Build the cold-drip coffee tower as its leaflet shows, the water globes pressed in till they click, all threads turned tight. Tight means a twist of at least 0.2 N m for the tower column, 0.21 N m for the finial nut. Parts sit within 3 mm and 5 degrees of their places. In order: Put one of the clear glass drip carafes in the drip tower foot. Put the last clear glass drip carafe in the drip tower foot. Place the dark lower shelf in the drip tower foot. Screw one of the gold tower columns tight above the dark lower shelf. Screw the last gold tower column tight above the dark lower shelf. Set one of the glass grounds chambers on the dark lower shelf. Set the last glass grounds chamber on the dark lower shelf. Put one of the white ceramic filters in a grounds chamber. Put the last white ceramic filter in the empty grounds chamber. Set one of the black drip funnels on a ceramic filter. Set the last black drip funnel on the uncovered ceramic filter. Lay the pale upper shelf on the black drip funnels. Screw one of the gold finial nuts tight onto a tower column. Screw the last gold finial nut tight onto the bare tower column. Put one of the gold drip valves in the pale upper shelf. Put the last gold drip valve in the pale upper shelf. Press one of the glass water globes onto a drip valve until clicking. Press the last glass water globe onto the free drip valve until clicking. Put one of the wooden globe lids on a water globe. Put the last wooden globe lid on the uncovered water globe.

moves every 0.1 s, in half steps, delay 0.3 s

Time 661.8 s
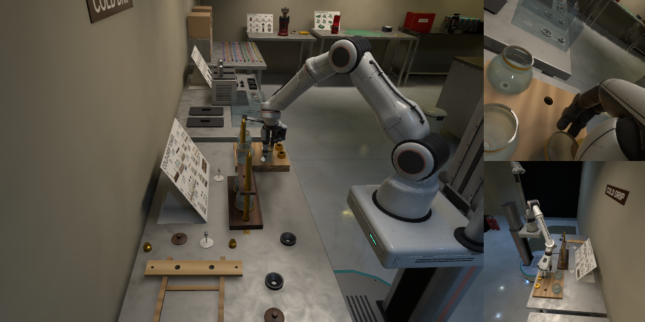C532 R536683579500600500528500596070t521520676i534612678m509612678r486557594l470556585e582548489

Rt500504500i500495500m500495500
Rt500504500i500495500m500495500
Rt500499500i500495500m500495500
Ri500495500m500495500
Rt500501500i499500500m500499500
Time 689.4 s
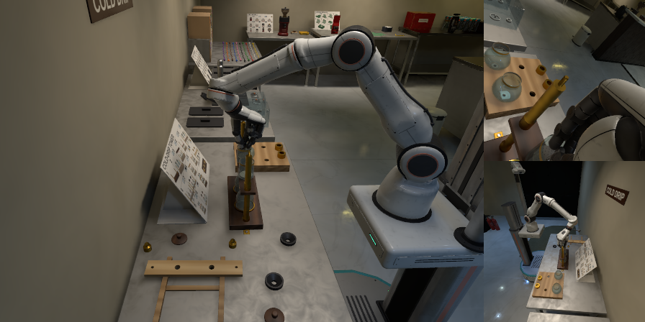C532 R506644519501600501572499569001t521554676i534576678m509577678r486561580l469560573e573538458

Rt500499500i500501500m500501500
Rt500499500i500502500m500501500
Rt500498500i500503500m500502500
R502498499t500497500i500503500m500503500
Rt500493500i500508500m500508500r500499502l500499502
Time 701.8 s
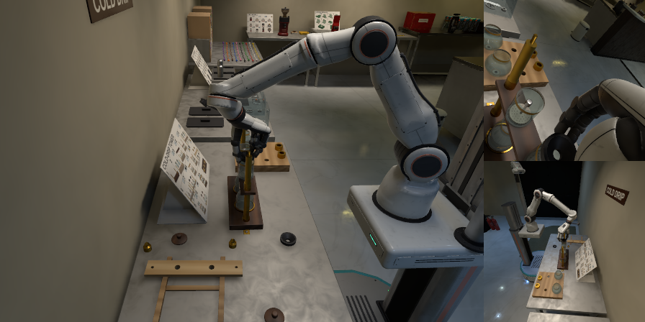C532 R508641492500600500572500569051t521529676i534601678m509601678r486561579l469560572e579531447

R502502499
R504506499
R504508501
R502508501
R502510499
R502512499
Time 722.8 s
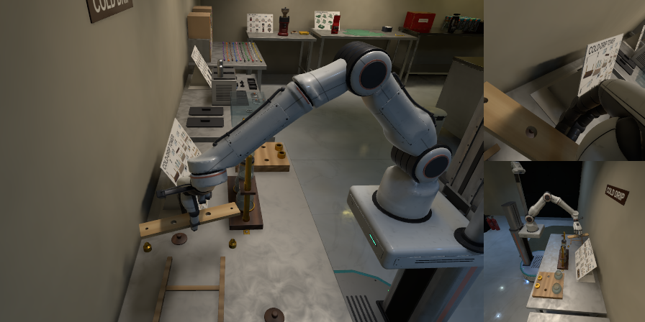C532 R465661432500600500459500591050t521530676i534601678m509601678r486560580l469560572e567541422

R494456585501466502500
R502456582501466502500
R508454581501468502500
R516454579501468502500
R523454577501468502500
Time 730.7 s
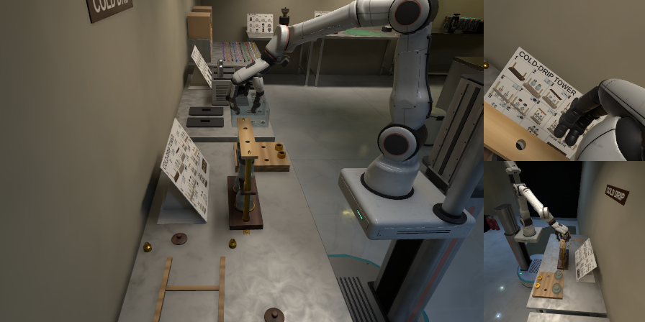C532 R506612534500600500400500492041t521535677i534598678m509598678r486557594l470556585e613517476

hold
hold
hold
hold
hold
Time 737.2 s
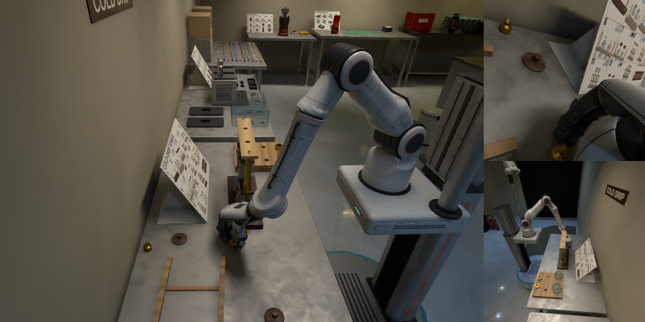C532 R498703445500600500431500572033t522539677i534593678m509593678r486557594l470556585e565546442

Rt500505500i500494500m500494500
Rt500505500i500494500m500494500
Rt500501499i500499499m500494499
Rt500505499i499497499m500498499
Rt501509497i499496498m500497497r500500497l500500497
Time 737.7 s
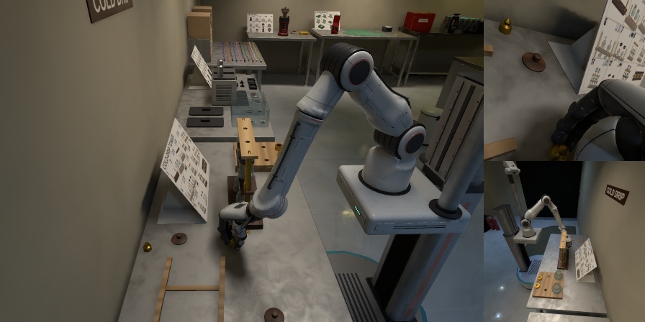C532 R498703445500600500431500572020t521544677i534586679m509585679r486557594l470556585e565546442

Rt501513497i499494499r500500496l501500496
Rm499496498r500500496l501501496
Ri499494498r500500496l501501496
Rm500495498r500500496l501501496
Rm500495498r500501496
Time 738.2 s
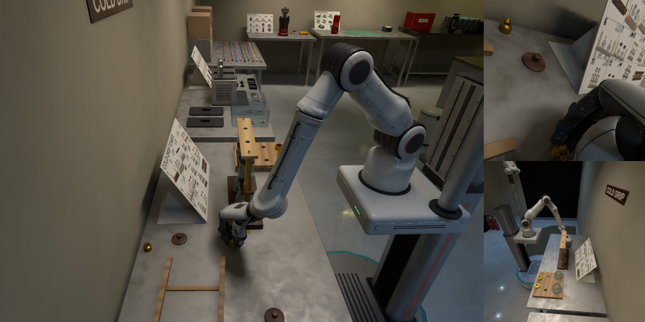C532 R498703445500600500431500572018t521545677i534584678m509584678r486557591l470556582e565546442

Rr500501496l500501497
R501496502t501511497r500501496l500501497
R498482501
R494466500r499501496l500501497
R479444500500496500500
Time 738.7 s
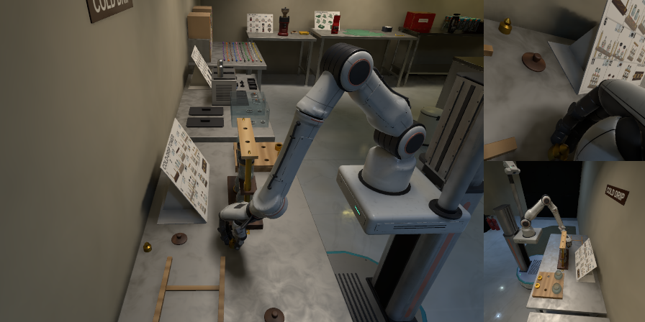C532 R498703445500600500431500572017t521545677i534584678m509584678r486558585l470558576e565546442

R465430501500492500500
R457416503500484500500r500502499l500501499
R458408505500478500500
R462404506500474500500
R469406509500472500500r500502499
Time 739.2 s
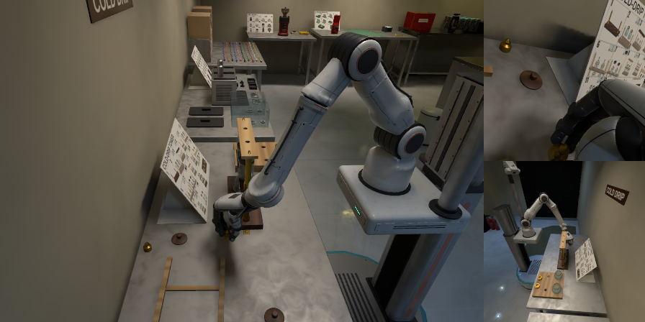C532 R492691445500600501428500569017t521545676i534584678m509584678r486558580l469559573e570540445

R476408511498472501500
R483412513498474501500
R492412515500474500500
R497410518500472500500
R506412523500472500500
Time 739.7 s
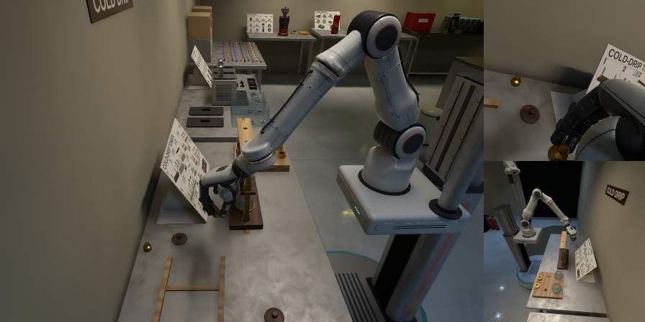C532 R483666447500600500413500549017t521545676i534584678m509584678r486561579l469560572e582528454

R513416523500474500500
R517420524500476500500
R521424525499476498500
R528432526498476499500
R532436526498478499500
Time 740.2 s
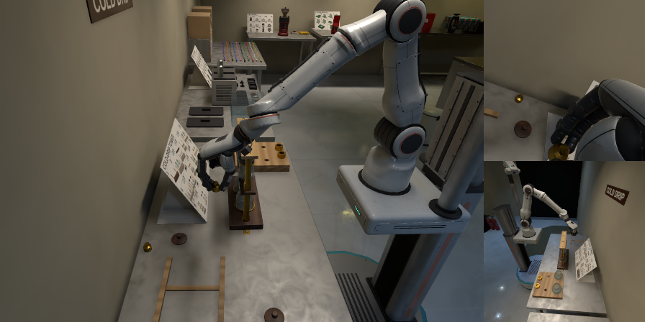C532 R484643451500600501403499525017t521545676i534584678m509584678r486561579l469560572e598520463

R537438527499478498500
R539440529499476498500
R542440532499476498500
R546438533499476498500
R551440534499476496500
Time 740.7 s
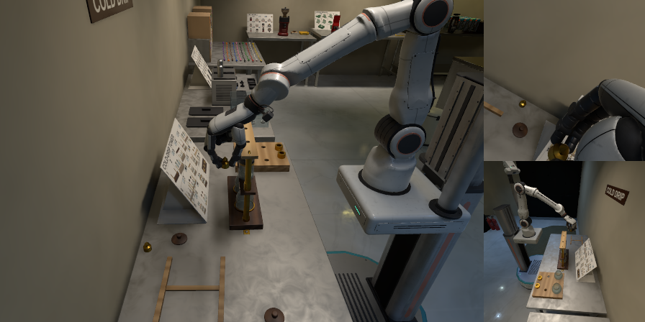C532 R491625458499600501400499504017t521545676i534584678m509584678r486561579l469560572e616516467

R551444536499478496500
R546462533499484496500
R542484530499488496500
R533512522499492496500
R523534516499496496500
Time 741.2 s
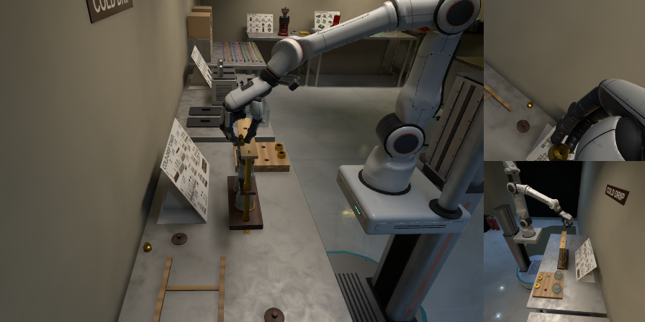C532 R503610468498600501402499482017t521545676i534584678m509584678r486561579l469560572e633515468

R513546509499498498500
R507544504499498498500
R502524501
R502506501
hold
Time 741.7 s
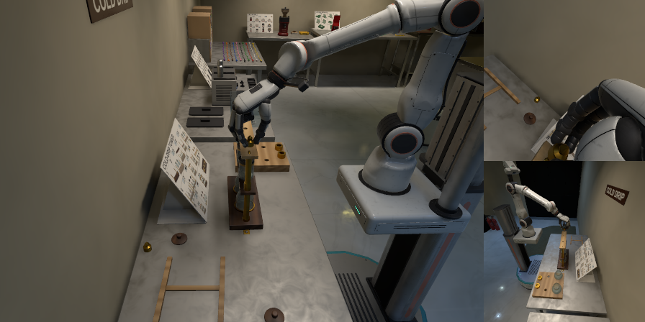C532 R510616472500600500403500477017t521545676i534584678m509584678r486561579l469560572e636515466

hold
R500506500
R498512501
R498512501502500501500
R501508502
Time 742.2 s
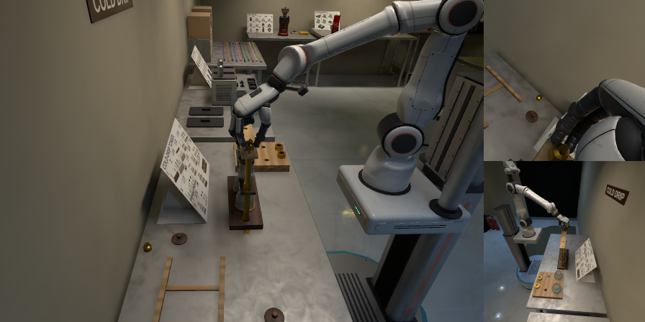C532 R510618472500600500403500476017t521545676i534584678m509584678r486561579l469560572e635515467

R502506499500500500500
R500506500
hold
R502502501
hold
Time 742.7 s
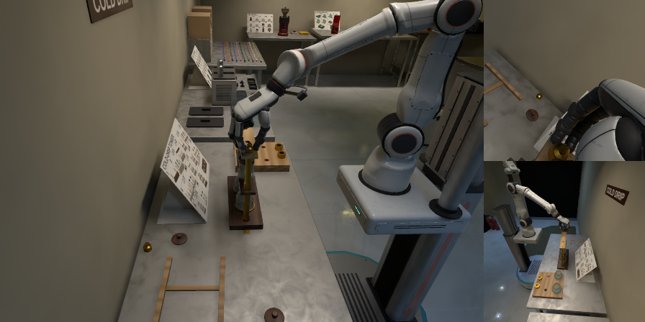C532 R510621472500600501403500476017t521545676i534584678m509584678r486561579l469560572e634515467

hold
R502502501500514500500
R502502501500528500500
R502502501500534500500
R502502499500534500500i498493498
R502502499502532499500
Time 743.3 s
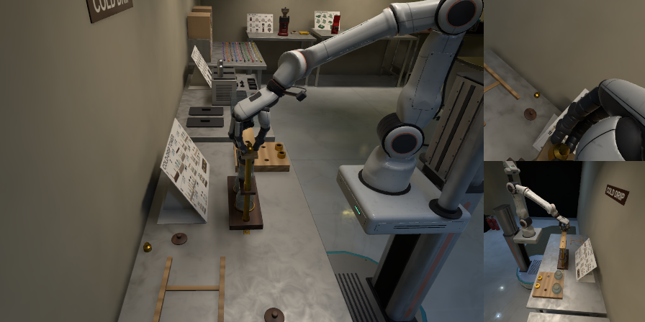C532 R510621472500600501401500483017t521546676i534584678m509584678r486561579l469560572e634515467

R502502499502532499500
R502502501500534500500
R502502501500536500500
R502502501502538499500
R502502501502538499500
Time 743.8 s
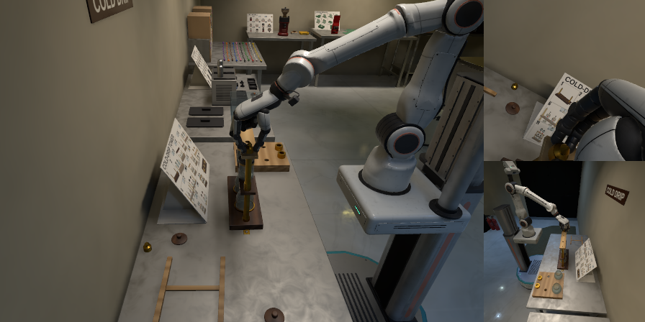C532 R510621472500600500401500514017t521546676i534584678m509584678r486561579l469560572e638515467

R502502501501536498500
R502502501501538498500
R502502501502552499500
R502502501500572500500
R502502501499586498500
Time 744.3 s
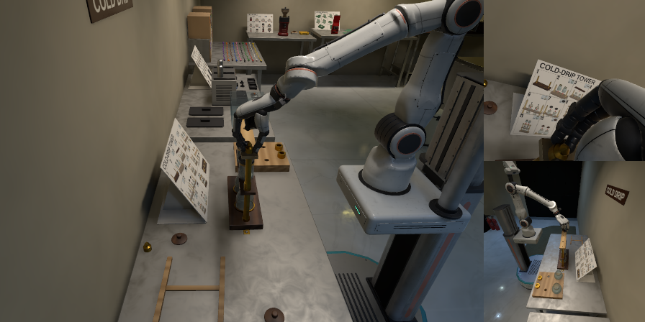C532 R510621472500600500412500547017t521546676i534584678m509584678r486561579l469560572e636515469

R501502502501596498500
R501502502501600496500
R502502501499606496500
R502502501499608496500
R502502501499608496500
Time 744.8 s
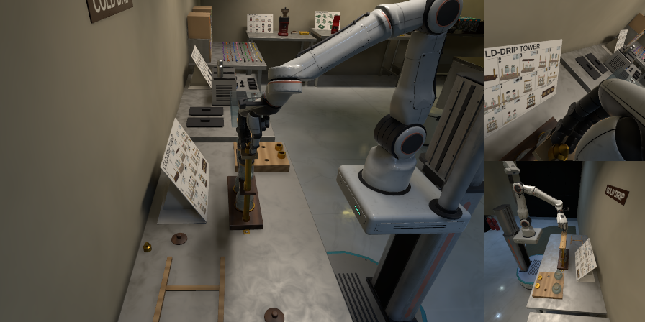C532 R510621472499600500467500594017t521545676i534584678m509583678r486561579l469560572e621515467

R502502501499608496500
R502502501497610497500
R502502501497608497500
R502502501498610499500
R502502501498608499500
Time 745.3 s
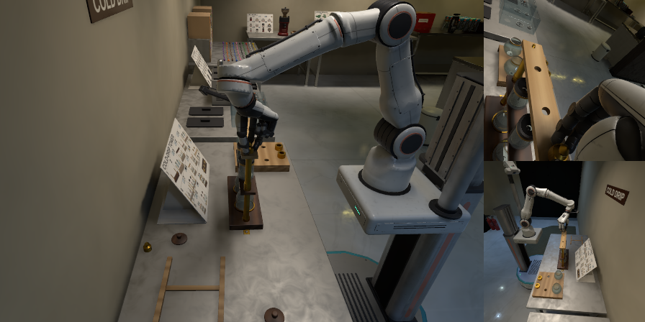C532 R510621472499600500562500579017t521545676i534584678m509583678r486561579l469560572e592522461

R502502501496608499500
R502502501496608501500
R502502501496606501500
R502502501496598501500
R502500501494560502500
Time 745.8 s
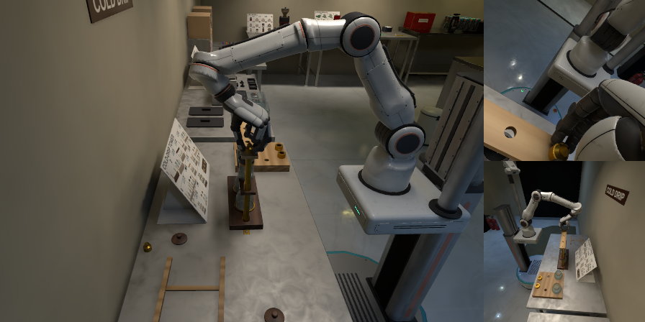C532 R510621472500600501599500488017t520545676i534584678m509583677r486561579l469560572e576531468

R502500501495520504500
R502500499497504503500
Rt503512497m500496499
hold
R502502499t502509498i499495498m500497499
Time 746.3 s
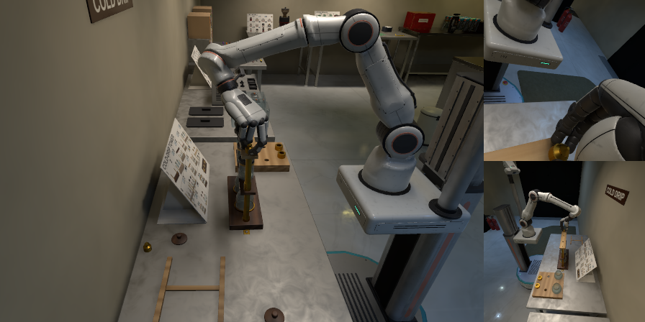C532 R510621472500600500577500437017t520545676i534583678m509583677r486561579l469560572e579529475

Rt500503499i500498499m500499499
Rt500499500i500501500m500501500
Rt500499500i500501500m500502500
Rt500498500i500502500m500502500
R502500501t500498500i500503500m500503500
Rt500495500i499507500m500507500r500499502l500499502
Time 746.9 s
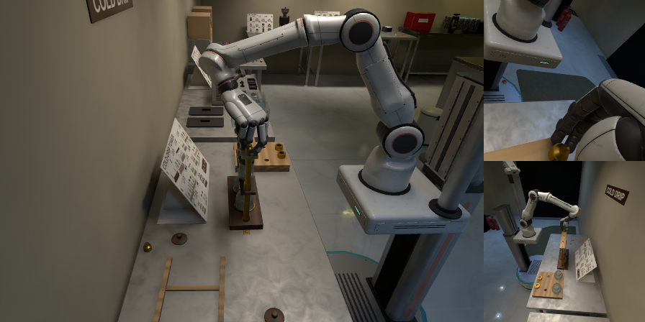C532 R510621472500600500577500436019t520544677i534584678m509584678r486561579l469560572e579529475

Ri499507500l500500504
Rt501499500i500505500r500497508l500498505
Rr500498505l501497508
R502498499500496500500t501499500i500503500m500503500r500496506l501498505
R502496499500484500500m500504500r500497505l501500504
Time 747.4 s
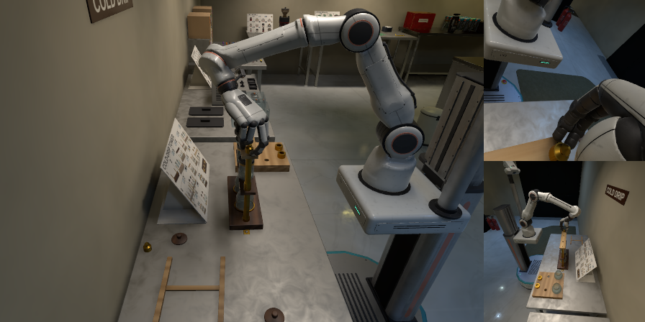C532 R510621472500600499577500436032t520539677i533592678m509592678r486560581l468559575e579529475

R501494502500472500500i500502500l501500502
R501494502502466499500r500500503l500500502
R501496502502466499500t500499500r500501502l500499502
R500496500502466499500r500501502
R501496502502460499500r500501502l501499501
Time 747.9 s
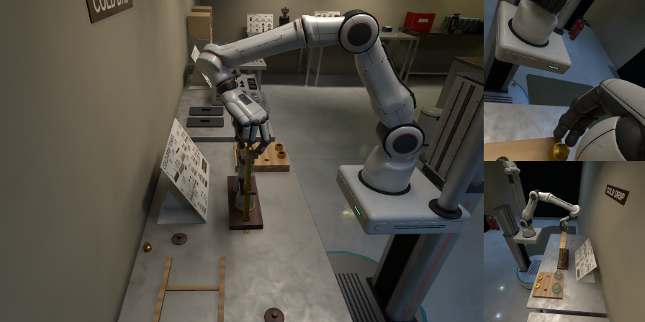C532 R510621472499600499586500448036t521538677i533595678m509596678r486555591l469557582e578530474

R500496500502434499500l501499501
R501498498502410499500
R501500496502398499500
R503500497502394499500
R503498497504394499500
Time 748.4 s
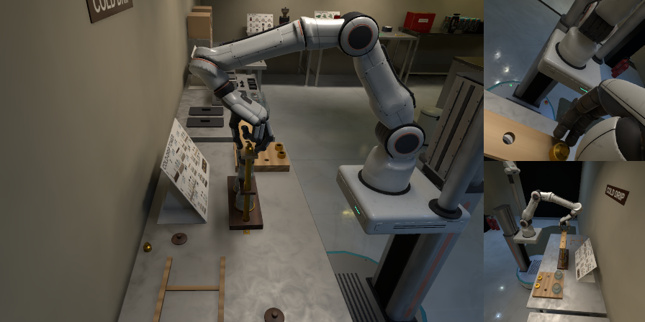C532 R509620473499600499600501494037t521537677i534595678m509596678r486557593l470555584e576531470

R504496499504394499500
R504496499502394501500
R504498499502394501500
R504498499502394501500
R504498499502394501500
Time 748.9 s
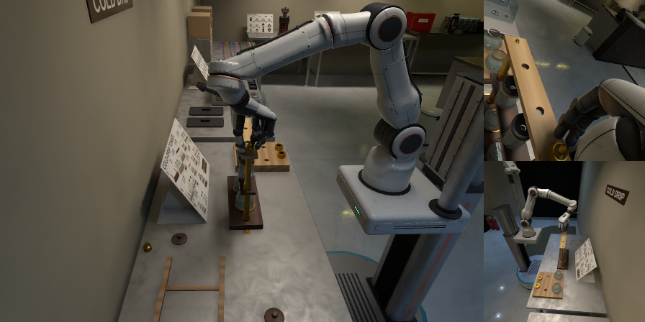C532 R509620472501600499560501580037t521537677i534595678m509596678r486557593l470555585e587524462

R506496498501394502500
R506496498501394502500
R506498500499400502500
R507498502499404504500
R504496501499422504500
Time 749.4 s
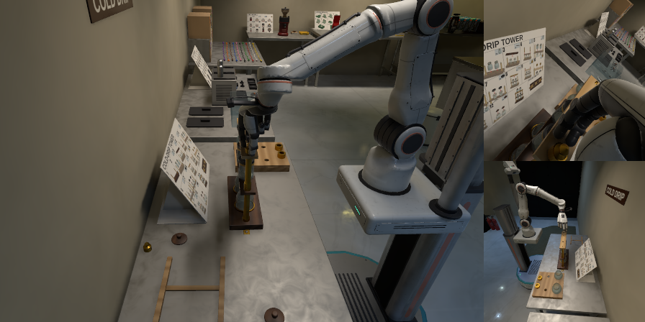C532 R510620472502600500465501594037t521537677i534595678m509596678r486557593l470555585e614516465

R504496501499444504500
R502498501499456502500
R502498501499458502500
R501498502497460503500
R501498502497462503500
